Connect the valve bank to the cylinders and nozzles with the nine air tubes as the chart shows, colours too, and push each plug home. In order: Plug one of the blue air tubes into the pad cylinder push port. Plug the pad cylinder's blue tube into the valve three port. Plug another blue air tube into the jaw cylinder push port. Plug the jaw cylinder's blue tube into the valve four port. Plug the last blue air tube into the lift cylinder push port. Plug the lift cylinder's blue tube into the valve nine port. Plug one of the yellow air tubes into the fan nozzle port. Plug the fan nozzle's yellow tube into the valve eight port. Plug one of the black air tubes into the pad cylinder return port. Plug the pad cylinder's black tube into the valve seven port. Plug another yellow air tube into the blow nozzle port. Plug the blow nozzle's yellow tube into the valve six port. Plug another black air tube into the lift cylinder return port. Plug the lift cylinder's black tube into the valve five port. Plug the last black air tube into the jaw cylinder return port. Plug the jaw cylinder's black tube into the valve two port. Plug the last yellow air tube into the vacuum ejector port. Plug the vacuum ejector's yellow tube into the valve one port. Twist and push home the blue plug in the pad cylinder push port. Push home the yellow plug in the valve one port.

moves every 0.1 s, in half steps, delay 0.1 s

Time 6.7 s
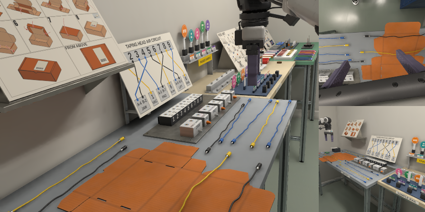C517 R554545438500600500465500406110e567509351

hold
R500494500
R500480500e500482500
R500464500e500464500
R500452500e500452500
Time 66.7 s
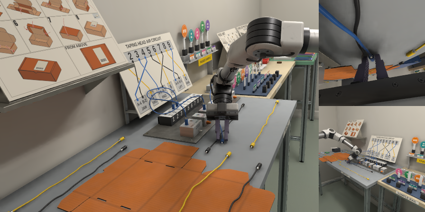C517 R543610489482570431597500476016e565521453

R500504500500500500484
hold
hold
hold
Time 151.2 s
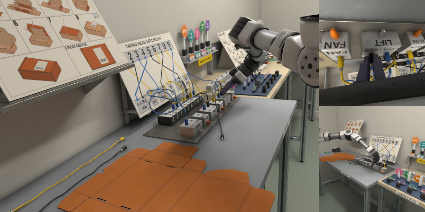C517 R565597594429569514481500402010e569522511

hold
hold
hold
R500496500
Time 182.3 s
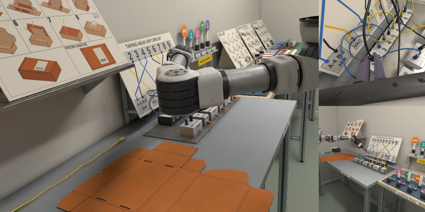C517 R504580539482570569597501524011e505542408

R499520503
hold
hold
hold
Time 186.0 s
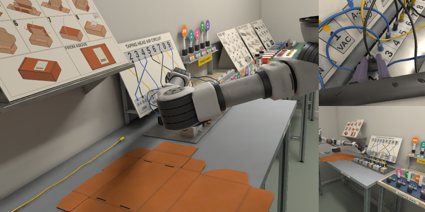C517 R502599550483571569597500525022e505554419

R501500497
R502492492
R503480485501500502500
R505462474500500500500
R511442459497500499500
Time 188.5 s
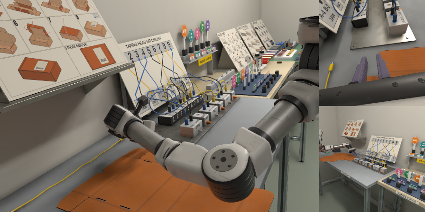C517 R480603494535557575591500458022e523576385

R399502534
R397500535
R405500532
R417500528
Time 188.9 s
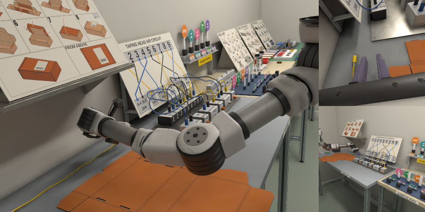C517 R459604501535557574590500457022e512569403

R438500520
R457500514
R476498507
hold
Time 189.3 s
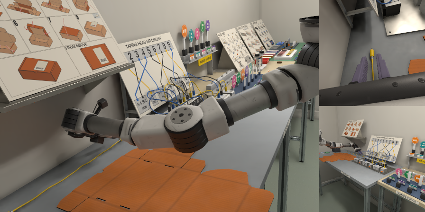C517 R450604504535557574591500458022e508564415

hold
hold
R508510514500506500495
R516520528500512500500
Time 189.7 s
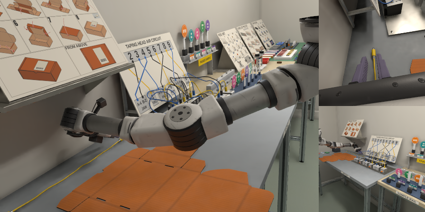C517 R450604505535557574590500457022e508564416

R519530537500514500500
R520534535500512500500
R514528524500508500500
R507520512
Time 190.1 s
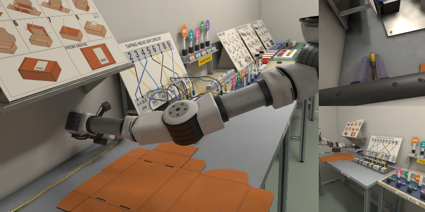C517 R454610511542557571586500449017e508565425

hold
hold
R500502500498500501484
hold
hold
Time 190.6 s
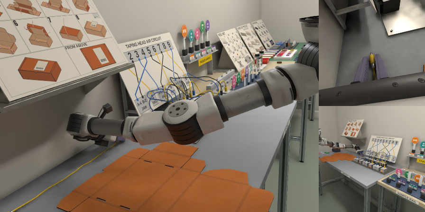C517 R454611512542557570586500449016e508565426

hold
hold
hold
hold
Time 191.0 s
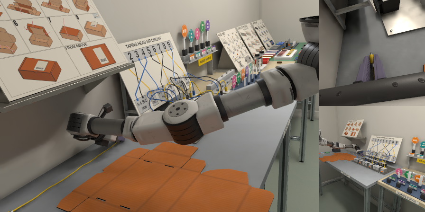C517 R454611512542557570586500449010e508565426

hold
R507496496500500500500
R519490489500502500500
R544480472500506500500
R568472458498512501500
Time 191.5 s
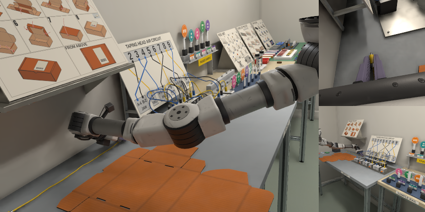C517 R459609509543558569585500447010e509567418

R594472443497518502500
R613474432497522502500
R622476427497524502500
R625476425497526502500
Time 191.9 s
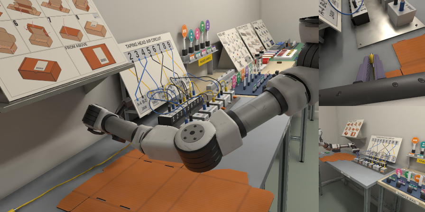C517 R480604496550560562577501437010e516572396

R626476426496526500500
R624476427496526500500
R619466430497526502500e540496430
R610454435495526503500
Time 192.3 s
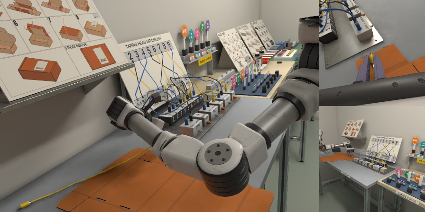C517 R505598482559562551565501424010e525574379

R597434443495526503500
R583416452497524502500
R573400458497524502500
R567392461497524502500
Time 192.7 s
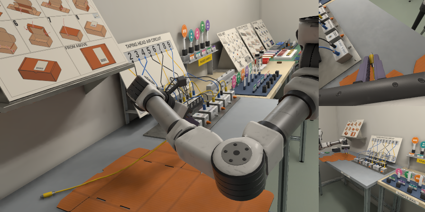C517 R523582471565565540552500415010e528567371

R566390466498524504500
R566396478499524503500
R567414503498524501500
R566436533497524502500e452446544
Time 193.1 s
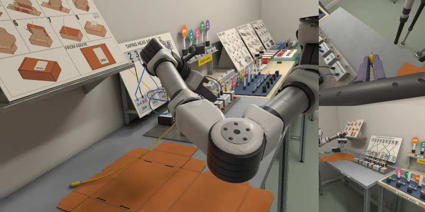C517 R536561467568568528538500407010e524556371

R565462568498522504500e440454572
R566482593499522503500e436466600
R565494608501522502500e438472615
R562500610499520503500
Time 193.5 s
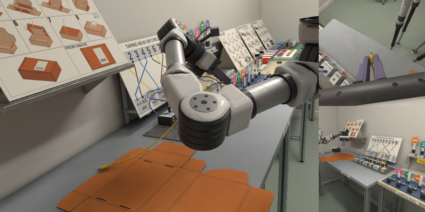C517 R550556484570570515522499402010e511547390

R558502607500518507500
R550506605499518514500
R529522594499518531500
R506538582499518549500
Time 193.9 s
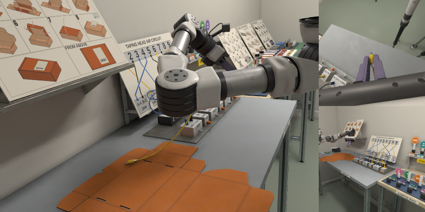C517 R560559507559580503506500400010e503539418

R480554569500516567500
R464564561500516583500
R453572555502516591500
R451572554506516594500
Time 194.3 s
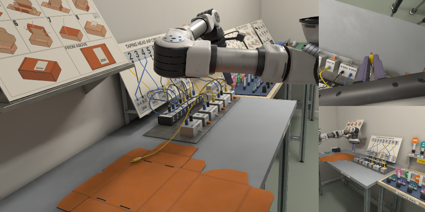C517 R555571518514599499495500400010e505520438

R448572554510516592500
R448570549509516587500
R444564542510512573500
R440554535509510555500
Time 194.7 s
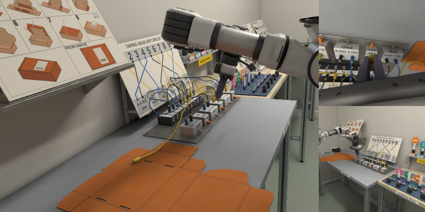C517 R544585528457590507484500401010e513508457

R438540525507506531500
R441530518504502514500
R452520509
R471512505
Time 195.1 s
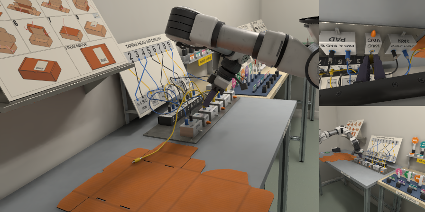C517 R533592532444582511482500402010e514510459

R487504501
hold
R498500501
hold
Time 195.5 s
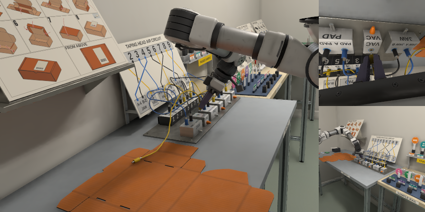C517 R531593533444582511482500402010e514510458

R498502501
R491506501499500503500
R485514502500500504500
R488522503
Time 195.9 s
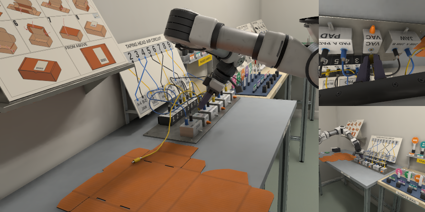C517 R530594533443581511482500402010e514511459

R494526501
R498526501
R498528501
R498530501
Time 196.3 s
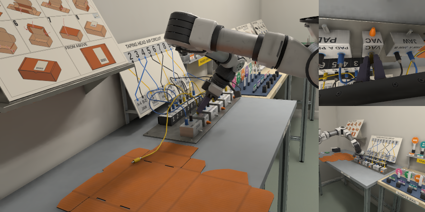C517 R529598533442580511482500402010e513513460

R498530501
R498526501
R498524501
R498512501
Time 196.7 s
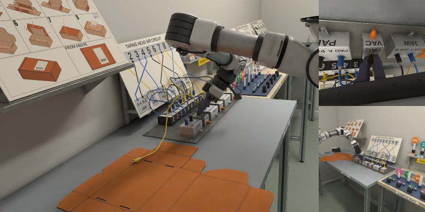C517 R529598533440580511482500402010e514514461

R498500501
R498498501
hold
hold
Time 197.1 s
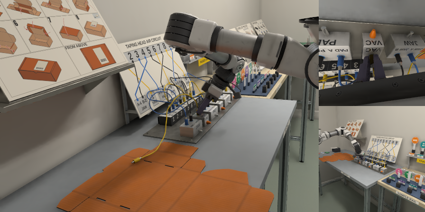C517 R529598533443581511482500402010e513513460

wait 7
R498498501501500502512
hold
hold
hold
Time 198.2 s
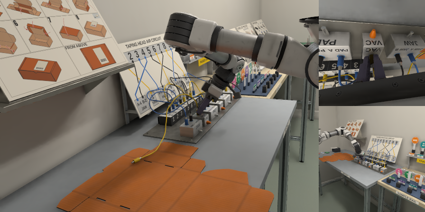C517 R529598533442581511482500402018e513513460

hold
hold
R502498499
R508490498
R517476497499500498500
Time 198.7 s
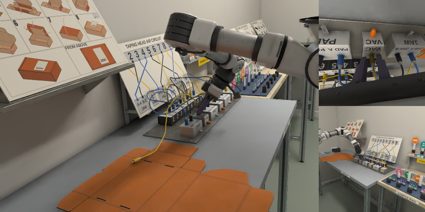C517 R529598533442581511482500402022e513513460

R527454496498500497500
R537432492499500494500
R541414487499500491500e497484479
R536408479499498491500e493490472
